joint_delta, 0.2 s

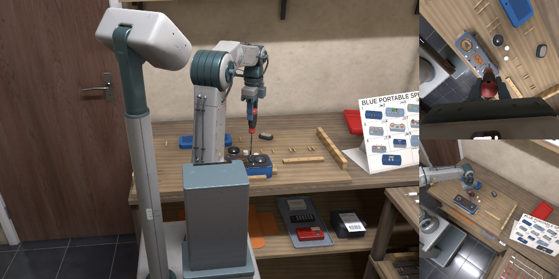R joints 14 4 -16 101 1 75 93, 418 -200 260, -1 0 -100, 84 -54 -1, 31. Torso joints 412. Base. Camera -734 58 820, 87 -7 -49, -10 -99 -2

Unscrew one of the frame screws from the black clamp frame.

R511498513507497493203469
